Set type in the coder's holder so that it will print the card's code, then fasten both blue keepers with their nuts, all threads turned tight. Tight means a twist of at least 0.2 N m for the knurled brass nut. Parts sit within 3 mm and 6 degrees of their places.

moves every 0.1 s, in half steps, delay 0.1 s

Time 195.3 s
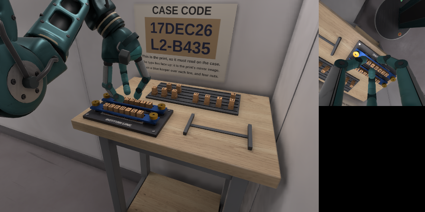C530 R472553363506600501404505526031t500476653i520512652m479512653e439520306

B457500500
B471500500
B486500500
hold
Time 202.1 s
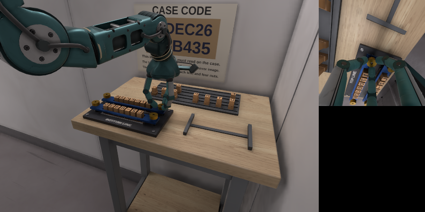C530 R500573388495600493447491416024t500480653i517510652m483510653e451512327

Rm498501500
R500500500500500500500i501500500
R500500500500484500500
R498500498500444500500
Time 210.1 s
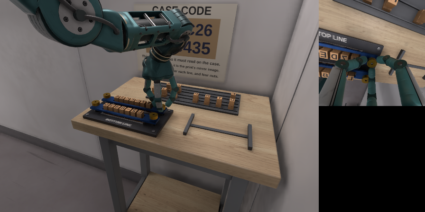C530 R500573388509600496591491459028t500478653i519511653m481511652e465501337

R500498498500382500500
R500500500500380500500
R500500500498380500500
R500498500498380500500
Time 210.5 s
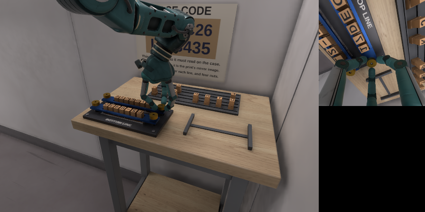C530 R501573388508600504590491544028t500478653i519511653m481511652e470490347

R500498500498380500500
R500498500498382500500
R500500500500382500500
R500500500500380500500
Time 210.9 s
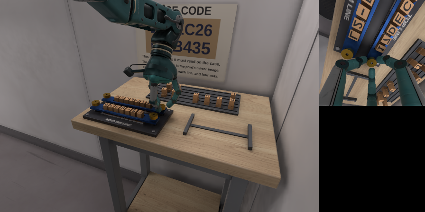C530 R501573388502600509524491597028t500478653i519511653m481511652e466490351

R500500500500380498500
R500500500500380498500
R500502500500380498500
R500502500500380500500
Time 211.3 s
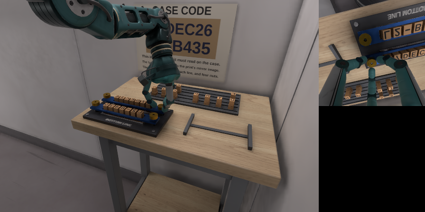C530 R501573388494600507440491580028t500478653i519511653m481511652e457501344

R500502500500380500500
R500500502500382498500
R500500500500382498500
R498500500502382500500
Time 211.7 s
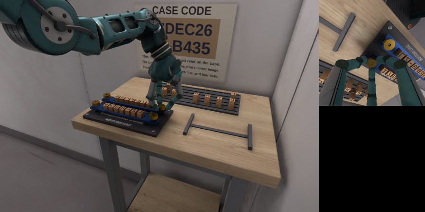C530 R501573388491600500401491505028t500478653i519511653m481511652e451509335

R500500500502386500500t500505500i496498500m503498500
R502500500502398500500t500506500m504498500
R500500500502422500500t500506500i495497500m504498500
R500500500502458500500t500501499i496498500m502499500
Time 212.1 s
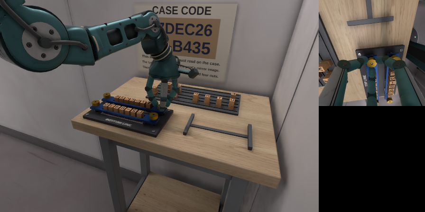C530 R501573388493600494423491437022t500481654i517510653m483510653e450512329

R500502498500486500500t500504498i495497498m505497498
Rt500508496i491495495m509495495
R500502500500514500500
R500502498500554500500i493496496
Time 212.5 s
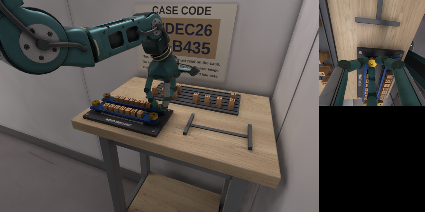C530 R501573388494600494425491435020t500482653i516509652m484509652e450512328

R498500498500590500500t500507497m507496497
R498500498500610500500i492496496m508496496
R498500498500618500500t500508497i491495496m509495496
R498500498498620500500t500509496i490494495m510494495
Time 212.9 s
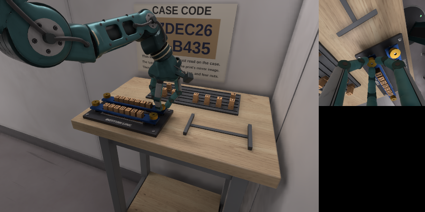C530 R501573388491600501400491503020t500482653i515509652m484509652e450509334

R498500498498620500500
R498500500498620500500
R498500500500620500500
R498500500500620500500
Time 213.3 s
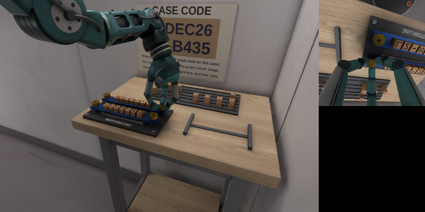C530 R501573387495600508439491579020t500482653i515509652m484509652e456502343

R498500500500620502500
R498500502500618502500
R500500502498618500500
R500500502498620500500
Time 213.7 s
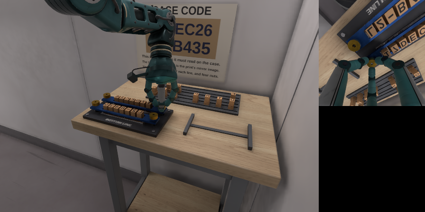C530 R500573387503600509522491597020t500482653i515509652m484509652e466491351

R500500502500620500500
R500500502502618500500
R500500502502620500500
R502500502502618500500
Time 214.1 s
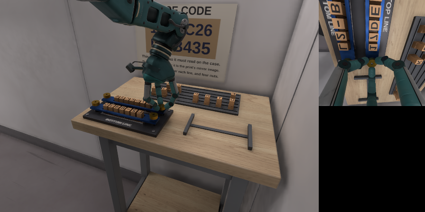C530 R500573388509600503589491544020t500482653i515509652m484509652e470490348

R502500502502618500500
R502500500502620500500
R502500500502620500500
R502500500500620500500
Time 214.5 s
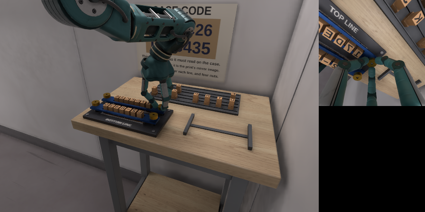C530 R500573388508600496591491460020t500482653i515509652m484509652e466500338

R502500500500618500500
R502500498502620498500
R502500498502620498500
R502500498500620500500
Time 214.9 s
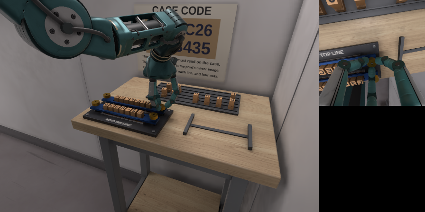C530 R500573388502600491527491404020t500482653i515509652m484509652e457509330

R502500498500616500500t500507497i492496496m508495496
R500500498500604498500t500502499i497499499m503498499
R500500498500584498500t500499500i501500500m499500500
R500500498500550498500t500499500i501501500m499501500
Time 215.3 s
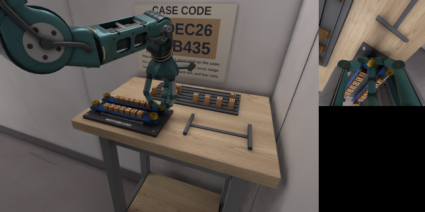C530 R501573388496600492454491412021t500481653i516509652m483510652e451512327

Rt500498500i502501500m498501500
Rt500498500i502501500m498501500
Rt500498500i502501500m498501500
hold
Rt500499500i502501500
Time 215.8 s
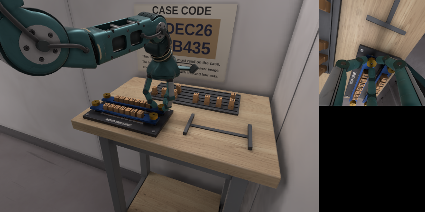C530 R501573388496600493447491416027t500478653i518511652m481511652e451512327

R498500500500476500500
R498502500502432500500
R500502500504400501500
R500500500506388501500
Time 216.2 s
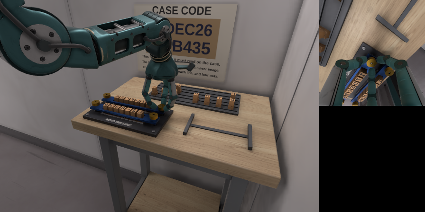C530 R500574387499600492486492401029t500477653i520511652m481511652e453511327

R502500500506386501500
R502500500506388503500
R502500500506388503500
R502500500503388504500
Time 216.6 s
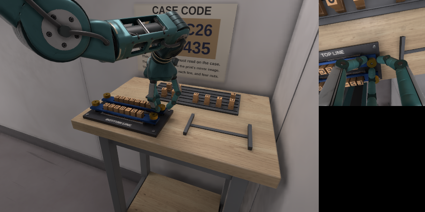C530 R501574388503600497564496423029t500477653i520511653m481511652e462505332

R500500500501396504500
R502500500501408504500
R502502500501420504500t500502499i499500500
R500498500499444504500t500506499i496497500m504498500
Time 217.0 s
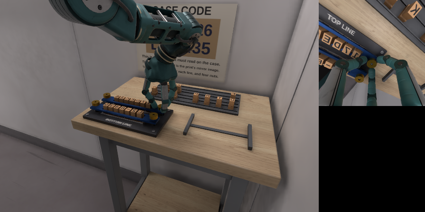C530 R501574388501600500598499482029t500478653i520511653m481511652e473492342

R498498500500474502500
Rt500502500i495497500
Ri499499500m501500500
Rt500506497i492495496m507496496
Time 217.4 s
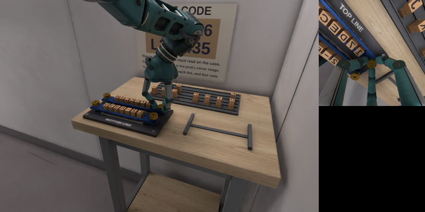C530 R501574388500600500600500493023t500480653i517510653m483510653e475488345

Rt500512495i486492492m514492493
R500500500500522500500
R500498500500556500500m512493494
R500498498500580500500
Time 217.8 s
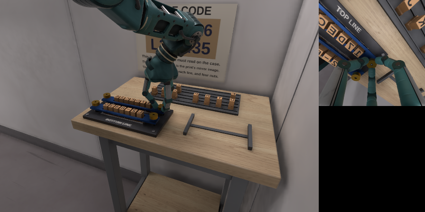C530 R501574388500600500597500475020t500482652i516509652m484509652e472494341

R500500498500596500500t500511495i487492493m513492493
R500500498500608500500t500512494i485491491m515491492
R500500498500614498500t500514493i483490490m516490491
R498500498500616498500t500515493m517490490
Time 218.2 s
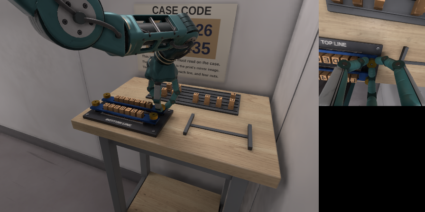C530 R501574388500600499553499415019t500482652i515509652m485509652e461507330

R498498498500616498500
R500498500502612498500i483490490
R502498502502574498500i483490490m515491491
R502498502502530498500
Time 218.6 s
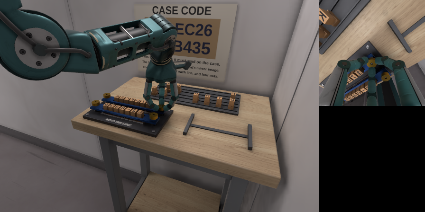C530 R500574388499600500483500401019t500482652i516509652m485508651e451513324

hold
R502500498
R502500498498506498500
R502500498498536498500
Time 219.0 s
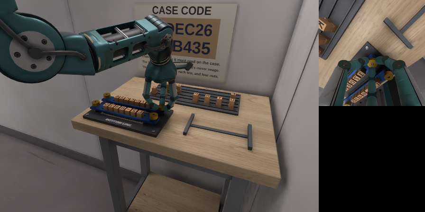C530 R500574388500600500480500402019t500483652i516509652m485508651e450513324

R502500498498568500500
R502500498500558500500i482488489m515491491
hold
R498500498
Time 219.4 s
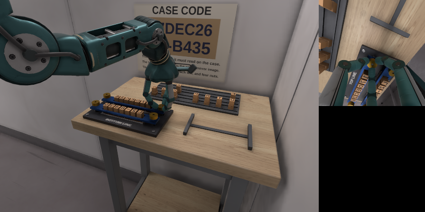C530 R501574388500600500448500414019t500484652i515509652m483510652e448514323

hold
Rt500511494i487491492m515491492
Rt500504498i495497497m506497497
R496500498500504500500t500499500i501500500m499500500
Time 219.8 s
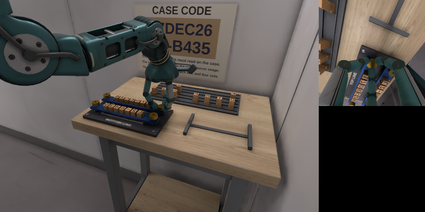C530 R501574388500600500449500414019t500483652i515509652m483510652e448514323

Rt500499500
Rt500499500i501501500m499501500
Rt500499500i501501500m498501500
R500498500
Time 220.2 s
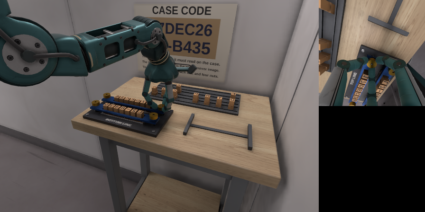C530 R501574388500600500447500415024t500480652i518510652m482511652e447514323

R500486500t500498499i502501499m498501500
R500472500t500498499
R496474501498490498500t500497500i501501500
R492484503497476496500i501501500
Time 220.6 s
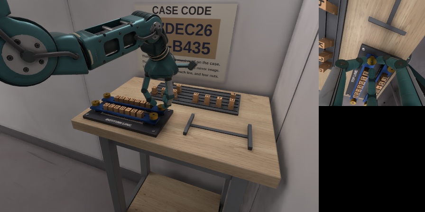C530 R500570388501600500449500414028t500478652i519511651m480511652e447514323

R485490506493452491500i501501501
R476492511490428487500
R470494512486408482500
R468496514486394480500t500499500m499500500
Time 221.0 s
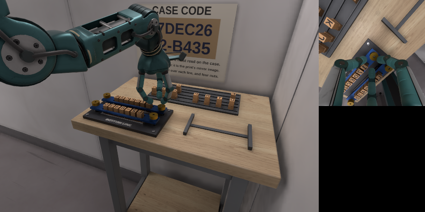C530 R496568389512599495496496400030t500477652i520512652m480512652e446514323

R468500514487388478500
R470500512487386478500
R470500512486386480500
R472500513484386482500
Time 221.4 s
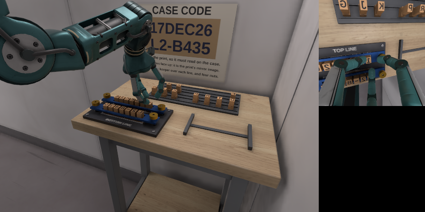C530 R489568392530595504569481430031t500476652i520512652m479512652e445514325

R472500511484386482500
R472500513484384482500
R472500513487386478500
R470500510493388475500
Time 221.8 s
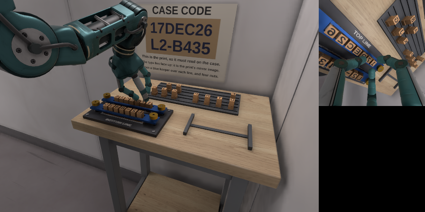C530 R484568395534592521593464507031t500476652i520512652m479512652e445513328

R468500510498390469500
R468502510500390466500
R468500512494390467500
R470500514488388468500
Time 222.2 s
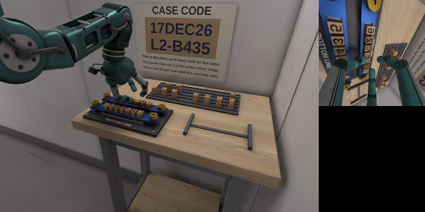C530 R477568398527585546549447569031t500476652i520512652m479512652e440515325

R472500514480388471500
R472500516473390476500
R469498518470390482500
R470498516470388484500
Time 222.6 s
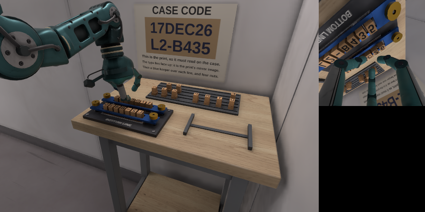C530 R470568401504590544472459587031t500476652i520512652m479512652e438514330

R470500514476388483500
R472500513486386480500
R472498513492384481500
R472498513492386481500
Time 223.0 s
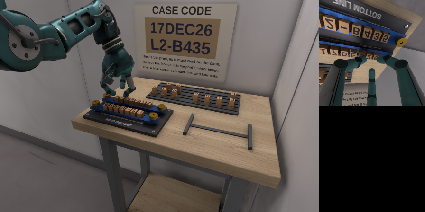C530 R463568404487595527410477538031t500476652i520512652m479512652e436513332

R472500513492386481500
R470500514490386481500
R468500516490386481500
R468500516490386481500
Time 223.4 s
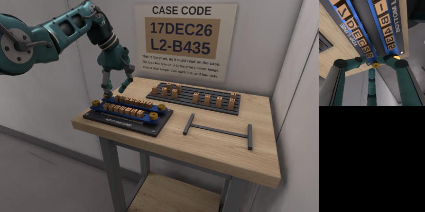C530 R457568407486599507410490458031t500476652i520512652m479512652e434514331

R470500512492396483500
R472500511494408485500
R481500508495434489500
R489500505497458494500
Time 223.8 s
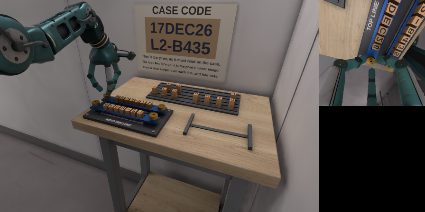C530 R452568409497600496453495412031t500476652i520512652m479512652e432514331

R496500503500480498500
hold
R500500498
hold
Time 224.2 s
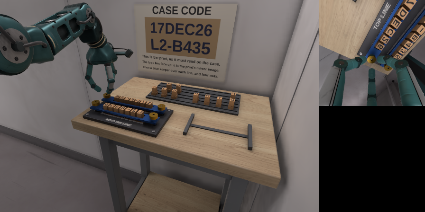C530 R451568409498600495462495408031t500476652i520512652m479512652e432514331

hold
hold
R500506500500498500500
R500512500498494500500
R500516498498494500500
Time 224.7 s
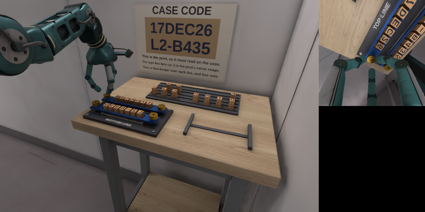C530 R451569409498600495462495407031t500476652i520512652m479512652e432514331

R500518500500494500500
R500518498
R502512500t500502500i498499500m502499500
R500506500t500504500i496498500m506496500
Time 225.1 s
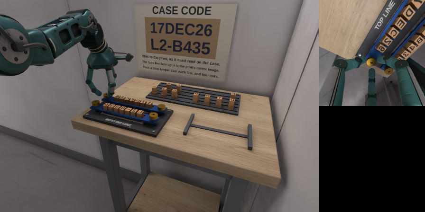C530 R451572409498600495466494406031t500476652i520512652m479512652e433514331

R500502500t500504500m503498500
Rt500504500i496498500m504498500
Rt500499500i496498500m499500500
Rt500501500i499500500m501500500
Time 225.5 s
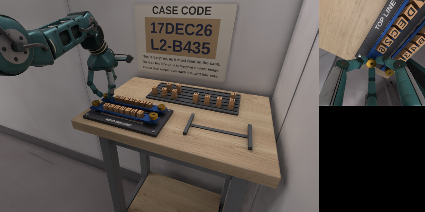C530 R451573409498600495466495406023t500479653i516509653m483510652e433514331

R500500500500508500500t500504498i496498498m505497498
R500500500500544500500t500508497i494496496m508495496
R500500498500584500500t500506498
R500500498500608500500t500507497m508495496
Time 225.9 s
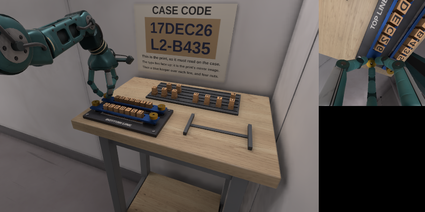C530 R451573409496600496439494421021t500480652i515509652m484509652e432514332

R500500500498618498500i493496497m508495496
R500500500498620498500t500508496i492495496m509494495
R500500498500620498500t500508497m510494495
R500500498500620500500
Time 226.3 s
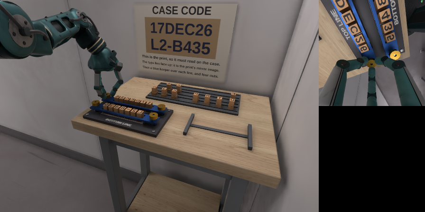C530 R451573409495600500400495497020t500481652i515509652m484509652e430508343

R500500500500618500500m510494495
R500500500498618500500
R500498500498618500500
R500498498500620500500
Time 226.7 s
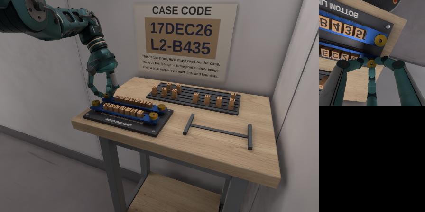C530 R451573409496600504433495574020t500481652i515509652m484509652e433498356

R500500498500620500500
R500500498500618500500
R500498498500618500500
R502498498500620502500
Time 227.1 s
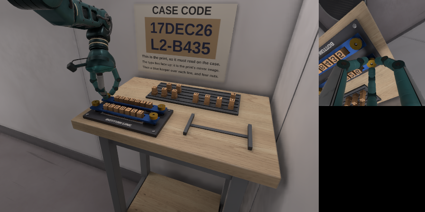C530 R451573409502600506514494599020t500481652i515509652m484509652e440490363

R502500498500620502500
R502500500500620500500
R500500498500620500500
R500500498502620500500
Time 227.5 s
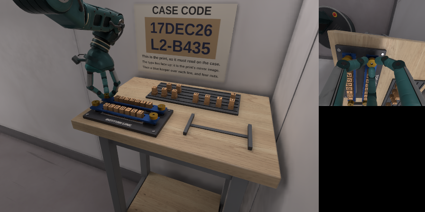C530 R451573409505600502585495552020t500481652i515509652m484509652e444496356

R502500498502620500500
R502500500502620498500
R502500500502620498500
R502500498502620498500
